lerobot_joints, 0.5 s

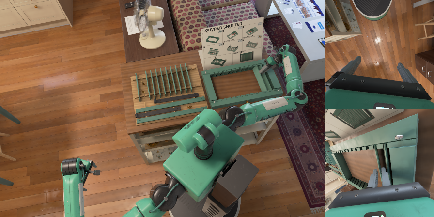R joints 114 123 -111 67 -68 95 -15, 165 -806 51, 35 46 -82, -50 -64 -58, 12. L joints 111 82 -90 121 -76 106 -114, 421 424 274, 0 0 -100, -43 90 0, 110. Torso joints 609. Base. Camera -123 295 1504, 38 -28 -88, -73 -67 -10
{"right_j1.pos": 114.2, "right_j2.pos": 123.3, "right_j3.pos": -110.6, "right_j4.pos": 67.1, "right_j5.pos": -68.1, "right_j6.pos": 95.0, "right_j7.pos": -15.3, "right_grip.pos": 11, "left_j1.pos": 111.1, "left_j2.pos": 82.1, "left_j3.pos": -90.2, "left_j4.pos": 121.3, "left_j5.pos": -76.4, "left_j6.pos": 106.1, "left_j7.pos": -113.5, "left_grip.pos": 100, "t1.pos": 609.0, "forward.pos": 0.0, "left.pos": 0.0, "turn_left.pos": 0.0}

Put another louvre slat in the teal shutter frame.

{"right_j1.pos": 110.9, "right_j2.pos": 122.7, "right_j3.pos": -105.6, "right_j4.pos": 78.8, "right_j5.pos": -71.4, "right_j6.pos": 92.8, "right_j7.pos": -3.5, "right_grip.pos": 22, "left_j1.pos": 111.1, "left_j2.pos": 82.1, "left_j3.pos": -90.2, "left_j4.pos": 121.3, "left_j5.pos": -76.4, "left_j6.pos": 106.1, "left_j7.pos": -113.5, "left_grip.pos": 100, "t1.pos": 609.0, "forward.pos": 0.1, "left.pos": 0.0, "turn_left.pos": 0.0}
